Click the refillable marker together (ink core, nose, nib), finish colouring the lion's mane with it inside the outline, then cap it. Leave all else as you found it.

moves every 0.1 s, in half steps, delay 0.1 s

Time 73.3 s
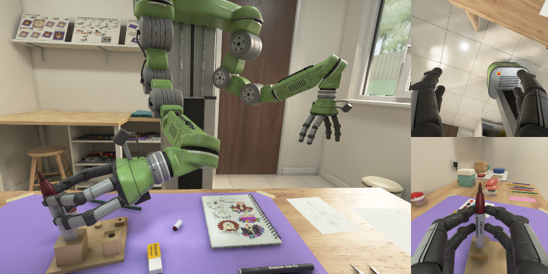C513 R441547326411522460459498591013t519487646i518516646m482515646r482486646e468512419 L608541438500600500408500461126t518574647i518426647m482426647r482574647e553503486

R516508510487500526500
R514510508487500526500
R510516506492500516500
R502522504
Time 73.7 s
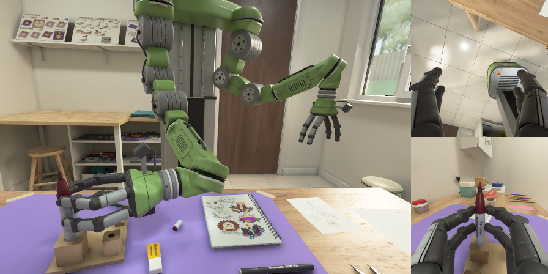C513 R444549327409504459459498591013t519487646i518516646m482515646r482486646e470513417 L608541438500600500408500461126t518574647i518426647m482426647r482574647e553503486

R498524502
R498524500e508492480 Le502502498
R498520500e508496484
R500512502t500511495i501483493m501487495r501513494e502504494
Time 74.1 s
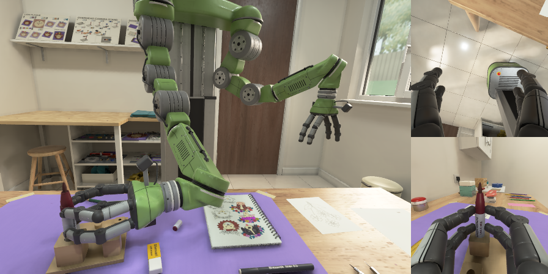C513 R444554327409503459459498591013t519487646i518516646m482515646r482486646e473513413 L608541438500600500408500461126t518574647i518426647m482426647r482574647e553504486

Rt500504498i500494498m500496498r500505498
Rt500499500i500501500m500501500r500499500
R498500502t500499500m500501500r500499500
R498500502t500499500i500502500m500501500r500498500
